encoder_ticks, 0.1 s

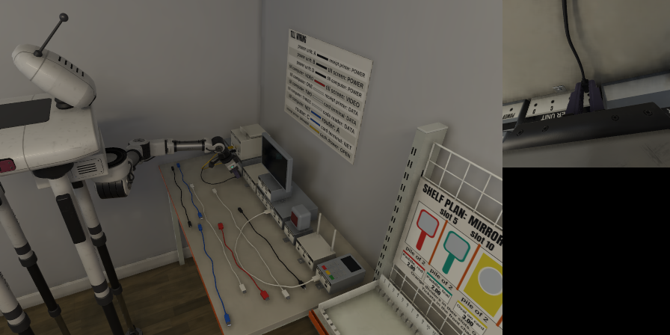R joints -75 79 94 85 -74 -61 -12, 820 296 836, 42 0 -91, 0 100 0, 12. Torso joints 666. Base. Camera 290 -1094 1850, 34 77 -55, 92 -40 0
1199,2946,3116,3014,1206,1357,1906,12,666,0,0,2048

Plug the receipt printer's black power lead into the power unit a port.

1213,2951,3121,2998,1203,1365,1900,0,667,0,0,2048
